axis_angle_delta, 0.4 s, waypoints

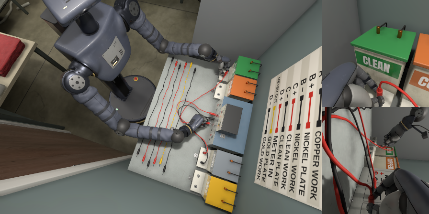R 702 -42 61, 77 32 -55, -24 95 20, 1, tips 16 36 124, 16 58 126, 6 45 63, -10 43 56, -22 42 51. L 671 303 76, 49 -32 -81, -57 -82 -2, 1, tips 16 -36 125, 16 -58 126, 7 -45 62, -10 -43 56, -22 -42 51. Base. Camera 573 -275 975, -17 20 -97, 88 48 -5

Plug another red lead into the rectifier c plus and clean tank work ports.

right position: 0.4 0.0 0.0; rotation: -0.03 0.07 -1.00 0.3; gripper: 0.0; thumb: 0.1 1.2 -0.4; index: 0.2 -1.2 -0.4; middle: 0.0 0.0 0.0; ring: 0.0 0.0 0.0; little: 0.1 -0.1 0.0
left position: 0.1 0.1 -0.5; rotation: 0.56 -0.42 0.71 0.7; gripper: 0.0; thumb: 0.1 -1.3 -0.4; index: 0.2 1.3 -0.4; middle: 0.0 0.0 0.0; ring: 0.0 0.0 0.0; little: 0.0 0.0 0.0
base: 0.0 0.0 0.0
